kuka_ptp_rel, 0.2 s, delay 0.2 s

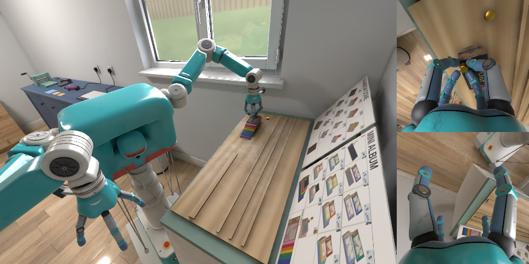R joints 88 46 -47 98 -84 115 162, 456 -163 208, -1 -1 -100, 0 100 -1, 126, tips 0 -73 123, 72 0 123, 0 72 123, -72 0 123. L joints 63 133 -91 108 113 -61 -151, 209 651 68, 0 1 -100, 70 72 0, 20, tips 0 18 123, 17 0 123, 0 -16 122, -17 0 122. Torso joints 323. Base. Camera 814 -109 611, -70 44 -56, 60 79 -13

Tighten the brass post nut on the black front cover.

R: PTP_REL {A1 0.02, A2 -0.01, A3 0.00, A4 0.04, A5 0.02, A6 0.01, A7 0.07}
L: PTP_REL {A1 -3.28, A2 0.25, A3 2.09, A4 0.16, A5 1.36, A6 1.13, A7 24.53}
L: GRIP(22.2)
